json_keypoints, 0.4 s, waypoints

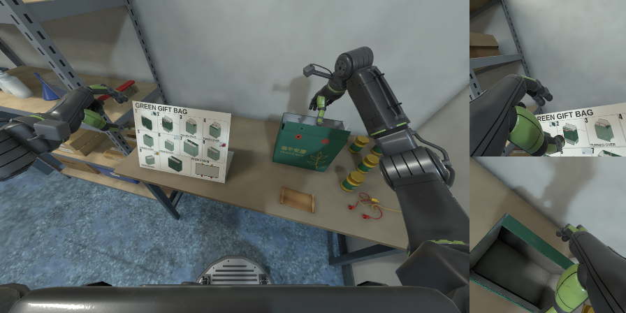R 608 -311 1019, -23 6 -97, 94 -24 -24, 96, tips 16 -36 106, 21 129 107, 4 130 108, -13 131 105, -30 124 85. L 450 293 1153, 64 -33 -70, -77 -17 -62, 58, tips 15 -10 124, 24 -83 126, 6 -83 125, -10 -41 66, -22 -39 59. Base. Head 0 50. Camera 100 1 1393, 64 0 -77, 0 -100 0
{"right": {"points": [635.8, -318.0, 1135.7, 553.2, -297.0, 1033.2, 662.1, -325.4, 1005.2], "thumb": [15.6, -36.4, 106.0], "index": [21.3, 129.5, 106.7], "middle": [4.1, 130.3, 108.3], "ring": [-12.6, 131.1, 104.7], "little": [-30.5, 124.1, 84.6]}, "left": {"points": [373.3, 332.7, 1236.9, 419.6, 286.9, 1128.8, 479.5, 300.0, 1177.1], "thumb": [15.1, -10.1, 124.1], "index": [23.8, -83.2, 125.8], "middle": [6.0, -83.1, 124.8], "ring": [-9.6, -40.7, 65.6], "little": [-21.7, -39.4, 59.2]}, "base": [0.0, 0.0, 0.000], "head": [-0.001, 0.871]}

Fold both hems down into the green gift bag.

{"right": {"points": [636.1, -318.6, 1113.4, 553.6, -297.6, 1010.9, 662.5, -326.0, 983.0], "thumb": [15.3, -36.5, 106.4], "index": [21.2, 129.6, 106.4], "middle": [4.1, 130.4, 108.0], "ring": [-12.6, 131.1, 104.6], "little": [-30.7, 124.7, 83.8]}, "left": {"points": [373.3, 332.5, 1236.8, 419.7, 286.7, 1128.7, 479.6, 299.8, 1177.1], "thumb": [15.2, -10.4, 124.9], "index": [23.3, -82.2, 124.9], "middle": [5.9, -82.5, 124.9], "ring": [-9.6, -40.7, 64.9], "little": [-21.6, -39.5, 59.3]}, "head": [0.000, 0.871]}
